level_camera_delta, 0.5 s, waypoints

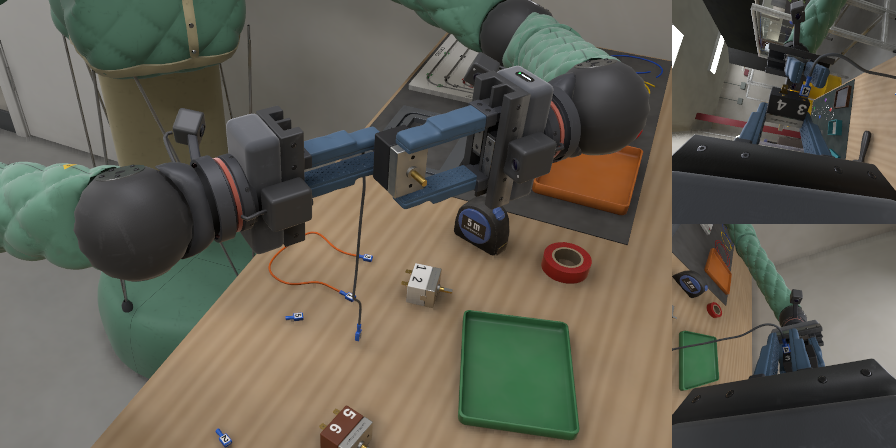R 28 341 518, 87 1 49, 1 -100 -1, 16. L 63 327 473, -87 0 -49, 0 100 0, 44. Camera 643, 0 63 77, 100 0 0

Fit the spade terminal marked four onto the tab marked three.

R481500500500500500514 L507508501505497496490
